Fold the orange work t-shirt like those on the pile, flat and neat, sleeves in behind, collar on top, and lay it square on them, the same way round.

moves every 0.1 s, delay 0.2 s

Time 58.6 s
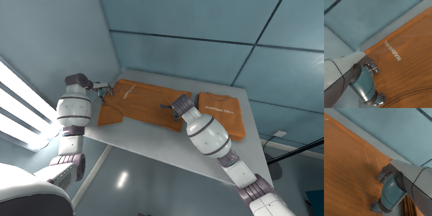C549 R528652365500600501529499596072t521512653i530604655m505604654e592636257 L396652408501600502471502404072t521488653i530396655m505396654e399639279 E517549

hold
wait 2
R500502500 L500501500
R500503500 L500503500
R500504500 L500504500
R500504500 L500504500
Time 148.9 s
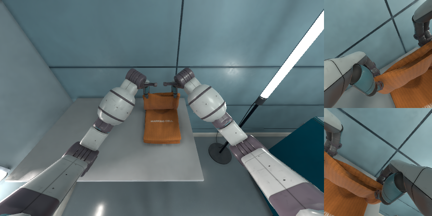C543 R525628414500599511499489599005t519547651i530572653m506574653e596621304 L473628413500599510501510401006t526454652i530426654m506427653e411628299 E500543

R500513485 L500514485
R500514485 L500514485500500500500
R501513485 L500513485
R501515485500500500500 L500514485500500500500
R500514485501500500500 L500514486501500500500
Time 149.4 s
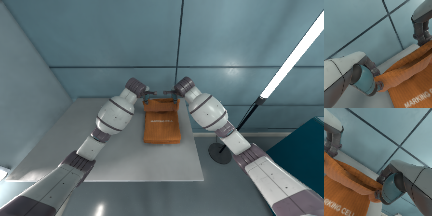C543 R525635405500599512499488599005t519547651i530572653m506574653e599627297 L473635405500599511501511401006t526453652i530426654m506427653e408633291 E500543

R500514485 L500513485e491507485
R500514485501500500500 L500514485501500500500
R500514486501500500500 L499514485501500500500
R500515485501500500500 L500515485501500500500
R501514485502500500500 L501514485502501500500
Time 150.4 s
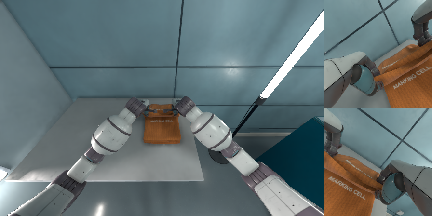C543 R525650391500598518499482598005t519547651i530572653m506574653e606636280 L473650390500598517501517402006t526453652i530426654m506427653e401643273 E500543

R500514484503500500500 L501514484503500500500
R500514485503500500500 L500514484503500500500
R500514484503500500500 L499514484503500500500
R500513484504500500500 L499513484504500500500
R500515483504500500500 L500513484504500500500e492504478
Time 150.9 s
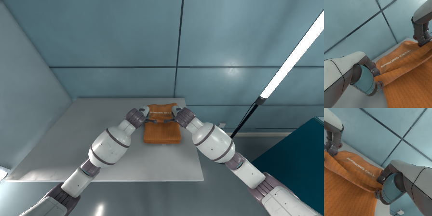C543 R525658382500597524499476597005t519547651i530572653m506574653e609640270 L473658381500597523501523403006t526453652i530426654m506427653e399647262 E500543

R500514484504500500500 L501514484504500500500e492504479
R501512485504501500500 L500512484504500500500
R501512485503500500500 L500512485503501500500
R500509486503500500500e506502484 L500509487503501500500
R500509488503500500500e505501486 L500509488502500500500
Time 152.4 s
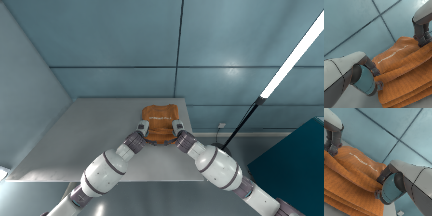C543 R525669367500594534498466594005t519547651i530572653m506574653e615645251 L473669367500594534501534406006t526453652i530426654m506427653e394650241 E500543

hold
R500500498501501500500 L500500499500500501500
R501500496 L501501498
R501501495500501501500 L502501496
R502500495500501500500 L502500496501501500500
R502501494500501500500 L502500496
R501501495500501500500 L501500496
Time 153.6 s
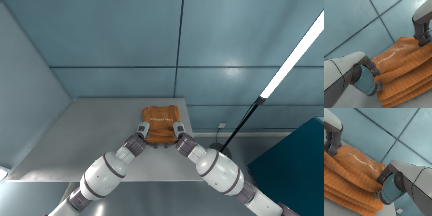C543 R526670364500594535501465594005t519547651i530572653m506574653e615646247 L474669364500594535499535406006t526453652i530426654m506427653e394651239 E500543

hold
R500500499i499489497
R500500498t504510497i499493498m500497499 L499500499t497490497i499509497m500503499
R500500498t503499500i500499500m500501500 Lt496501500i499502499m500499500
R500500498t503493502i500503501m500502501 L500500498t495507501i500498500m500497501
R500500497t502489502i500507501m500506501 L500500497t495510501i500495500m500493501
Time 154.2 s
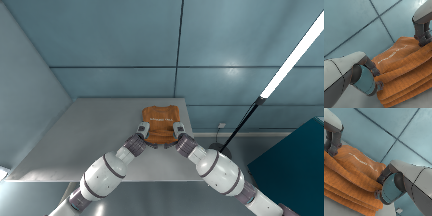C543 R526669363500594535501465594007t519546652i529573654m506574654e615646247 L474669364500594535499535406008t526454652i529425654m505426654e394651239 E500543

R500500496t502493502i500505501m500503501 L500500496t496506501i500497501m500496501
R500500494t501492500i500506500m500506500 L500500495t497508500i500495500m500495500
R500500493t500499500i500501500m500501500 L500500494t499503500i500498500m500499500
R500500493t500498500i500503500m500503500 L500500493t501504500i500496500m500496500
R500499493i500501500m501500500e503499498 L500499492t501500500i500499500m500499500
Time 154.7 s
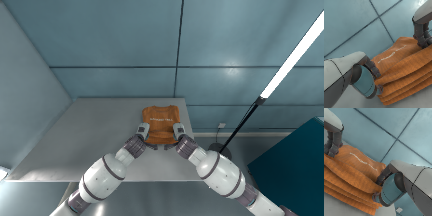C543 R526669360500594535501465594026t522534653i530581655m506581655e615646245 L474669361500594534499534406026t520466653i530419655m505420654e393651237 E500543

R500500492t500496500i500504500m500504500e504499497 L500499491t501503500i500496500m500495500
R500500490t500500499i500500499m500500499e503499495 L500500490t500501500i500499500m500499500
R500500489t500497500i500503500m500503500 L501500490t500504500i500496500m500496500
R500499488t500499500i500501500m500501500 L501500489t500501500i500499500m500499500e495498494
R500500488t500495500i500504500m500504500 L500500488t500505500i500496500m500496500
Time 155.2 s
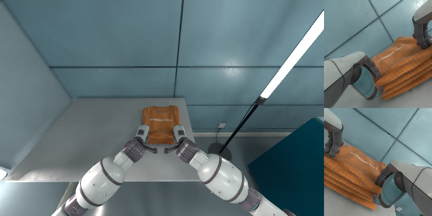C543 R526669355500594535501465594031t522533653i530584655m506584654e617645242 L475669356500594535499535406034t521469653i530414655m505415655e392651233 E500543

R500500488t500499500i500501500m500501500 L500499488t500501500i500499500m500499500
R500499487t500496500i500504500m500504500 L500499486t500505500i500496500m500496500
R500498485t500499500i500501500m500501500 L500498485t500501500i500499500m501499500
R500498485t500495500i500504500m500504500 L500498485t500505500i500496500m501496499
R500497486t500499500i500501500m500500499 L500497486t501501500i500499500m501499499
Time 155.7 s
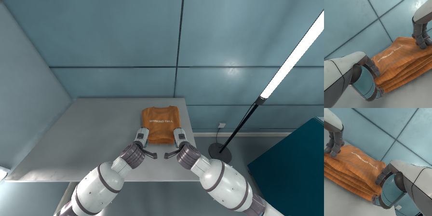C543 R526668348500594535501465594039t521529653i530587655m506588655e619646237 L475668349500594535499535406042t521473653i530411655m506410655e390650228 E500543

R500496488t500496500i500504500m500503500 L500496488t501504500i500496500m500495499
R501493491499500500500t500499500i500501500m500501500e504497500 L500493491499500500500t500501500i500499500m500498500
R502488493498500500500t500496500i500504500m500504500e505496505 L499487492498500500500t500505500i500496500m500494500
R503483495497500500500t500499500i500501500m500501500e505495508 L497483494497499500500t500502500i500499500m500498500
R504479497496499500500t500496500i500504500m500504500 L496479495496499500500t500505500i500496500m500495500
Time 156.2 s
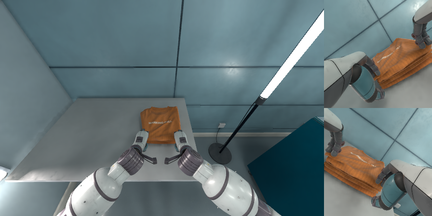C543 R527665343500594534501466594045t521525653i530591655m506591654e621644235 L474665343500594534499534406049t521476653i530407655m506405654e389650225 E500543

R504478498495499499500t500499500i500501500m500501500 L496478497495499500500t500502500i500499500m499500500e497497515
R504480499495499499500t500495500i500504500m500504500 L496480498495499500500t500505500i500495500m500498500
R504482501496499500500t500493500i500506500m500506500 L496482499496499500500t500507500i500493500m500496500
R503486500t500490500i500509500m500509500 L498486499497500500500t500510500i500490500m500492500
R502489500498500500500t500489500i500510500m500510500 L499490499t500508500i500492500m500492500
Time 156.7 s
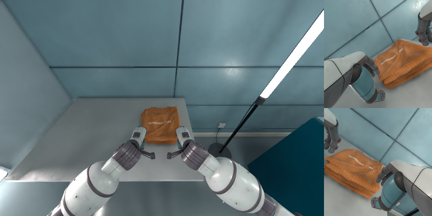C543 R529654341500596527500473596056t521520653i530596655m506596654e623642241 L472654341500596527501527404061t521482653i530401655m506401654e388649231 E500543

L499494500499500500500m500495500
Rm500504500
hold
hold
hold
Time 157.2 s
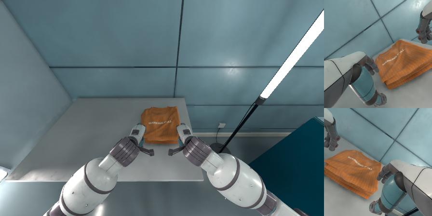C543 R529652341500597525500475597076t521509653i530606655m506606654e623642243 L472651341500597525501525403076t521490653i530394655m506394654e388648233 E500543

R504499503500498500500 L496500503500501500500
R509499507501497500500 L490499507501503500500
R516498512501495500500 L484498512501505500500
R520499516501493501500 L480499515501507500500
R526498521502491501500 L474499520502509500500
R530499525502489501500e538464501 L470500524502511500500e458467503
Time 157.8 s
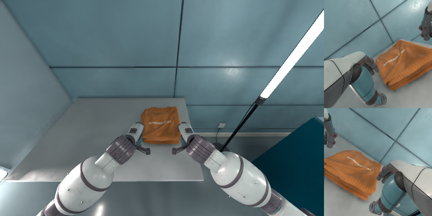C543 R535651346498597526492474596076t521509653i530606655m506606654e631635243 L466651346501597526494526404076t521490653i530394655m506393654e380643234 E500543

R532498529503488501500e539460503 L468498527502512499500e457462505
R532499532503488501500e534460503 L467498530503512499500e460461506
R530499533503488502500 L469499532503512499500
R528499533502487502500 L471500532502513498500
R525500534502487502500 L474500533502513498500
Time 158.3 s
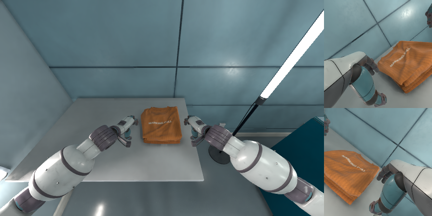C543 R550650362492595529472470591076t521509653i530606655m506606654e648616245 L449650360507595529474530408076t521490653i530394655m506393654e360624238 E500543

R523500535503487502500 L477500535503513498500
R520501535503487502500 L482501536502513498500
R518500536503487501500 L484501537502513498500
R516502536502488502500 L486503537502512498500
R515505536502488502500 L488505537502512498500
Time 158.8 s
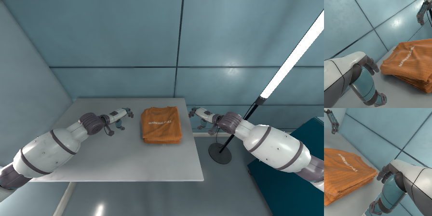C543 R561650380483594530452466581076t521509653i530606655m506606654e655600255 L439650379516594530453534418076t521490653i530394655m506393654e350608249 E500543

R513507535502489502500 L489507535502511498500
R511507534502490502500 L489508534502511498500
R509509534502490502500 L490510533502511498500
R509510538502489502500 L491510536502511498500
R507512540502488502500 L491512538502511498500
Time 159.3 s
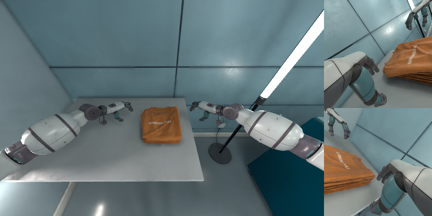C543 R567653396475593528439462569076t521509653i530606655m506606654e652595269 L433653396524593529440537430076t521490653i530394655m506393654e353603264 E500543

R505513540502488502500 L491514540502512498500
R503513537502489501500e464519534 L492515537501511499500
R502512532502491501500e467511533 L494512531501509499500
R501509525502493501500 L495509524501507500500
R500507517501495500500 L496507517501505500500
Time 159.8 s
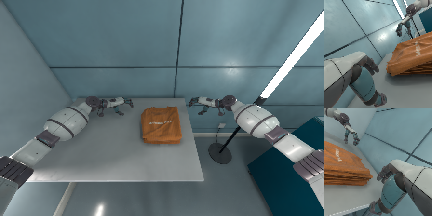C544 R569660416465591525427458553076t521509653i530606655m506606654e634607286 L429660415534591525428542445076t521490653i530394655m506393654e370612282 E500543

R500504511 L498504511501503500500
R500500506500499499500
hold
hold
hold
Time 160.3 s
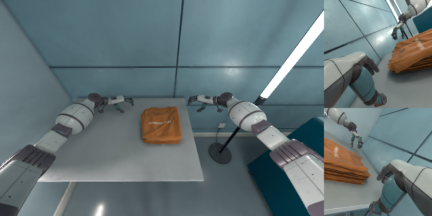C544 R569663424463590523424457548076t521509653i530606655m506606654e627608293 L428663422536590524425543451076t521490653i530394655m506393654e376613289 E500543

R497499500500501500500t500501500m500499500 L503499501499499501500t500499500i500501499m500501500
R493498500499502499500t500502500i500499500m500498500 L507498501499498501500t500497500m500502500
R489496501498504498500t501503500m500499500 L511495501499496502500t500498500i500499500m500500501
R486493501498505497500t501508500i500495500m500498500 L515494501498495503500t500493500i500503500m500502500
R481492501498506497500t500503500i500498500m500497500 L518493502497495503500t500499500
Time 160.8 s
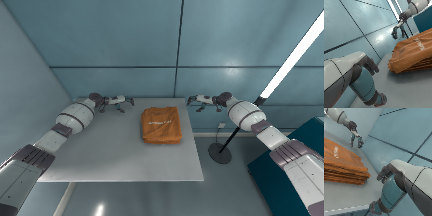C544 R567662424465591523424458550075t521510653i530606655m506605654e628607293 L430662422534591524425542449074t521489653i530395654m506395654e375612288 E500543

R478492502497506496500t500504500i500495500m500495500 L521493502497494504500t500496500i500505500m500505500
R474493502496507495500t500504500i500495500m500495500e505484509 L524494503496493505500t500496500i500506500m500505500
R473491503496508495500t500505500i500494500m500494500e504480511 L526494503496492505500t500494500i500507500m500506500
R473493502496508495500i500495500m500495500 L526494503496492505500t500496500m500505500
R473493502496507495500t500504500i500494500m500494500 L526494503496492504500t500496500i500505500m500506500e501488511
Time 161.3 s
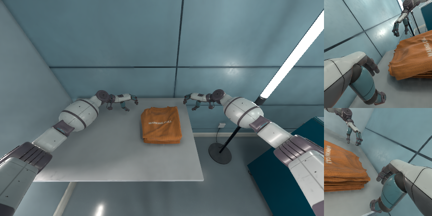C543 R556658424474594521428467561062t522517653i530599655m506600654e630600296 L441659423525595521429532438063t521483653i530400654m506399655e374608291 E500543

R473495502496507496500t500507500i500495500m500495500 L525496502496493504500t500494500i500504500m500508500
R474497503496507496500t500509500i500494500m500494500 L524498502496493505500t500491500i500506500m500510500
R475497504496507495500t500511500i500494500m500493500 L523497503496493504500t500490500i500508500m500511500
R475497503495507495500t500510500i500493500m500491500 L522497504496493504500t500490500i500510500m500505500
R475499503495507496500t500508500i500494500m500490500 L521499503495493504500t500491500i500510500m500505500
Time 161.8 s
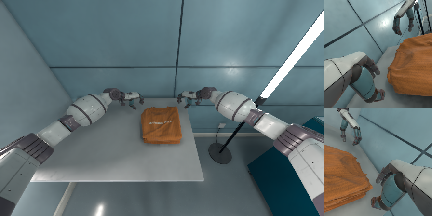C543 R543656426485598516435478573044t522526653i530591655m506591654e625594304 L454657424514598516436521426044t521474653i530409654m506411655e377603298 E500543

R475500504496507496500t499503500i500494500m500495500 L521500503495493504500t500497500i500504500m500505500
R475503504495507496500t499503500i500494500m500495500e479497517 L521502503495493504500t500497500i500504500
R473504504494507496500t500503500i500494500m500495500e476497518 L521505503495493504500t500497500i500504500m500505500
R474506505495507496500t500505500i500494500m500495500e474499517 L520505504495494504500m500505500
R476509504495506496500t500505500i500494500m500495500 L518506503495494504500t500496500i500504500m500505500
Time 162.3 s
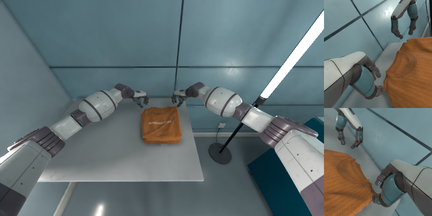C543 R530656427494600508444490582025t521535653i530581655m506580655e615593313 L465657426505600507446509417025t522465653i530419654m506420655e386603305 E500543

R481509503496504497500t500505500i500495500m500496500 L515508501496495503500t500495500i500504500m500505500
R487508502497503498500t500505499i500496499 L511509501497497502500i500504500m500503500
R493509501t500501500i500499500 L506508501t500496499i500502499m500502499
R498509501t500501500 L503508501500499501500t500490497i500506498m500504498
R500510500 L500509500t500499500i500499500m500501500
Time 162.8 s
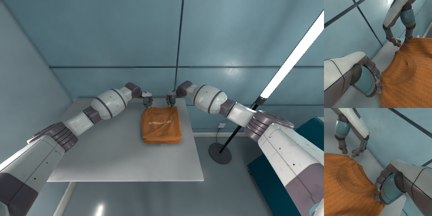C543 R520661429499600500451500587010t522543653i530573654m506574655e604594318 L472662427500600500453500412012t522459653i530426654m506426655e395604310 E500543

R500509500 L500509499500500500500t500495499i500503500m500502500
R499507500 L499508500t501491497i500506498m500503499
R500507500 L499507500t500503501i500499501m500498501
R500506500 L500505500m500497501
R501504500 L500504500
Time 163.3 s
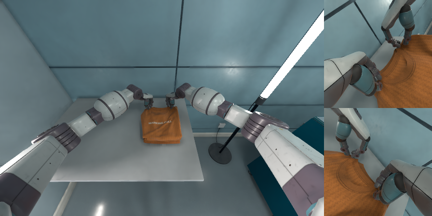C543 R519666429499600500451500587010t522543653i530574655m506573655e603596318 L472666427500600500453500412000t522449651i530431653m506430653e396606310 E500543

hold
hold
hold
hold
hold
hold
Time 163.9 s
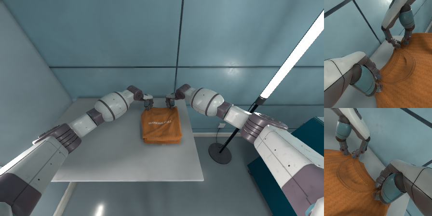C543 R519667429499600500451500587010t522543653i530574655m506573655e603597318 L472667427500600500453500412010t522457653i530427655m506427655e396606310 E500543

R500501500 L500501500
hold
hold
L500501500
R500501500
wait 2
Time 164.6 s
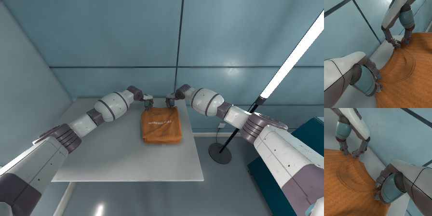C543 R519667429500600500451500587010t522543653i530574655m506573655e603597318 L472668427500600500453500412010t522457653i530427655m506427655e396606310 E500543

R500500500 L500501500
R500501500
hold
hold
L500500500
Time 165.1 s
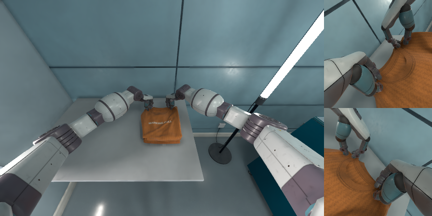C543 R519668429500600500451500587010t522543653i530574655m506573655e603597318 L472668427500600500453500412010t522457653i530427655m506427655e396606309 E500543

hold
L500501500
hold
R500501500
R500502500 L500501500
R500503500 L500503500
R500504500 L500504500
R500504500 L500504500
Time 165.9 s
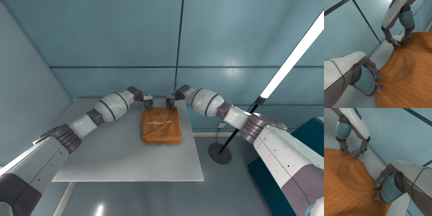C543 R519668429500600500451500587010t522543653i530574655m506573655e602598318 L472669427500600500453500412010t522457653i530427655m506427655e396607309 E500543

R500504500 L500503500
R500500500 L500500500
hold
hold
Lt499501500
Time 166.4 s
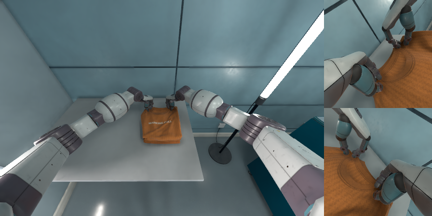C543 R519669429500600500451500587010t521543653i530574655m506573655e602598317 L472669427500600500453500412010t522457653i530427655m506427655e396607309 E500543

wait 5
R500501500 L501501500
R501501501 L501501501
R502501501 L502500502
R503501501 L503500503
R505501501 L504501504
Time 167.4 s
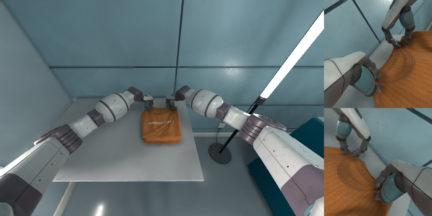C543 R520669429500600500451500587010t522543653i530574655m506573655e602598317 L473670427500600500453500412011t521458653i530427655m506427655e397607310 E500543

R505501502 L505501504t501499500
R505501502 L505500504
R505501501 L504501504
R505501501 L504501504
R505501502t499499500 L505501503
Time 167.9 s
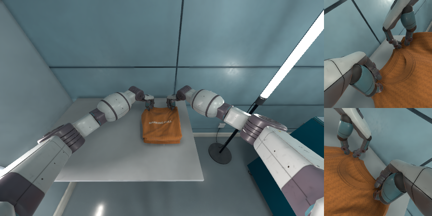C543 R522670430499600500451500587010t522543653i530574655m506573655e603598317 L475669429500600500453500412011t521458653i530427655m506427655e400607311 E500543

R505501502 L505501503
R505501501 L504501504
R505501501 L504500504
R505501501 L504501504t500499500
R504501501 L503501503t500498500
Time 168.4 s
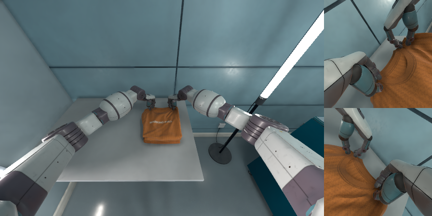C543 R524670430500600500451500587010t522543653i530574655m506573655e604598317 L477670431500600500453500412011t521458653i530427655m506427655e403607313 E500543

R502501501 L502501502
R501501501
hold
Rt498498500
hold
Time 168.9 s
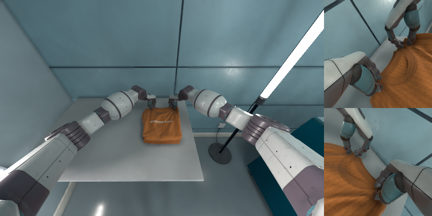C543 R526670431499600500451500587011t522543653i530574655m506573655e604598317 L478670432500600500453500412011t521458654i530427655m506427655e404606314 E500543

hold
R501499501 L500500501t501498499
R501498501 L500498501
R500496500t498499500 L500496501
R500494500 L501494500
R500491500 L500491500
R500489500t501501500 L500489500t500501500
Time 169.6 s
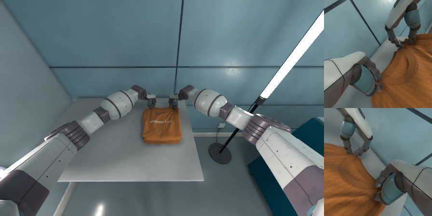C543 R526668431500600500451500587012t520542653i530574655m506573655e605597316 L478668432500600500453500412009t522456653i530427655m506427655e403606313 E500543

R500487500 L500487500
R500485500 L500485500
R500483500 L500482500
R500481500 L500481500
R500482499 L500482500
